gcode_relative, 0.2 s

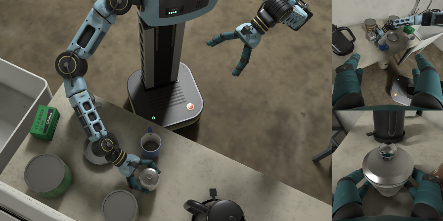R 630 -304 51, 65 56 -51, 65 -76 0, 65, tips 19 -40 131, 19 42 131, -19 42 131, -19 -42 131. L 383 39 365, 19 -77 -60, -95 -30 7, 112, tips 19 66 131, 19 -66 131, -19 -66 131, -19 66 131. Camera 878 -375 1354, -35 16 -92, 33 94 4

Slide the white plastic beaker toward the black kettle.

T1 G91 G1 X0.0 Y0.0 Z0.0 A0.0 B0.0 C0.0 S56.6
T1 M100 (thumb) 0.0 1.7 -0.1
T1 M100 (index) 0.0 -2.6 0.0
T1 M100 (middle) 0.0 -2.6 0.0
T1 M100 (ring) 0.0 2.6 0.0
